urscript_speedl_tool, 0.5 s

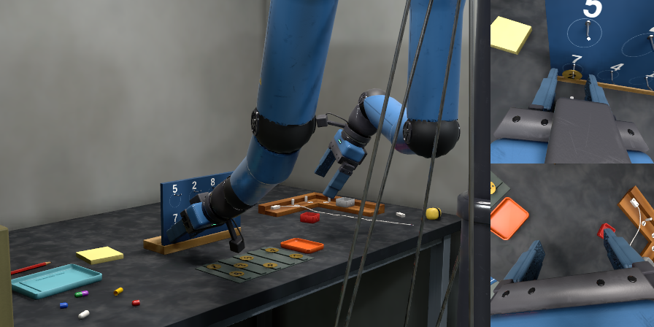R 194 297 1619, -47 85 25, -10 -34 94, 94. L -139 382 1460, -60 54 59, 70 0 71, 46. Camera 1281, 0 15 99, 100 0 0

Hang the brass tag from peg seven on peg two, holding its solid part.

speedl(in_tool([0.000, 0.000, 0.000, 0.00, 0.00, 0.00]), a=5) # right
rq_move(0) # right
speedl(in_tool([0.001, 0.000, 0.002, 0.00, 0.00, 0.00]), a=5) # left
rq_move(184) # left
